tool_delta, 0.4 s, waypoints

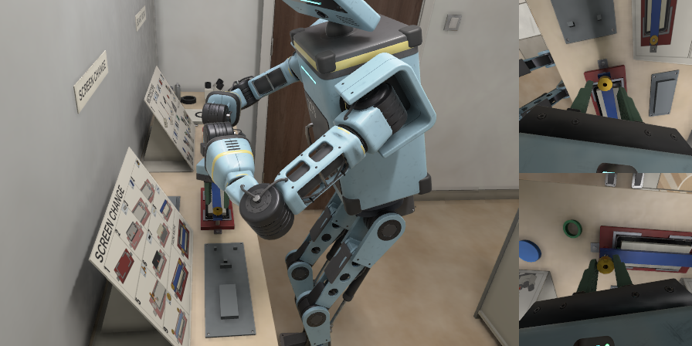R -111 674 1221, 0 100 1, 41 1 -91, 28. L -85 658 1027, 0 100 0, -96 0 28, 44. Base. Camera 1518, 3 48 88, 100 -6 0

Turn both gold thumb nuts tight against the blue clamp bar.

R502501504500500500495 L500500500 B500500500
